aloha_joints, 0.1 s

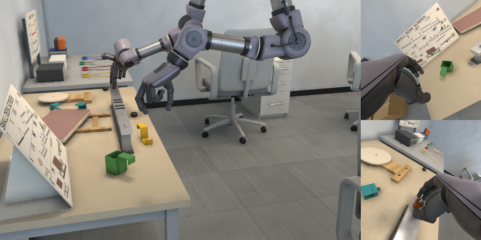R joints 7 10 63 -30 -64 105, 450 -468 866, 17 0 -99, 0 -100 0, 32, tips 14 21 124, 22 69 125, 5 67 125, -12 42 58, -28 39 52. L joints -19 16 120 10 -64 9, 381 330 992, 0 0 -100, -100 0 0, 52, tips 15 -13 124, 24 -80 125, 5 -81 126, -11 -40 66, -27 -37 60. Torso joints 657. Base. Camera 563 1380 1336, -22 -91 -34, -97 24 -1
[-0.328, 0.279, 2.093, 0.174, -1.112, 0.153, 0.55, 0.015, -0.013, 0.124, 0.024, -0.080, 0.125, 0.005, -0.081, 0.126, -0.011, -0.040, 0.066, -0.027, -0.037, 0.060, 0.131, 0.179, 1.092, -0.526, -1.120, 1.826, 0.33, 0.014, 0.021, 0.124, 0.022, 0.069, 0.125, 0.005, 0.067, 0.125, -0.012, 0.042, 0.058, -0.028, 0.039, 0.052, 0.657, 0.000, 0.000, 0.000]

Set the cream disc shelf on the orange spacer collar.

[-0.328, 0.279, 2.093, 0.174, -1.112, 0.153, 0.55, 0.015, -0.013, 0.124, 0.024, -0.080, 0.125, 0.005, -0.081, 0.126, -0.011, -0.040, 0.065, -0.027, -0.037, 0.060, 0.131, 0.179, 1.093, -0.526, -1.120, 1.825, 0.41, 0.014, 0.018, 0.124, 0.023, 0.073, 0.125, 0.005, 0.073, 0.125, -0.012, 0.041, 0.064, -0.028, 0.038, 0.057, 0.657, 0.000, 0.000, 0.000]
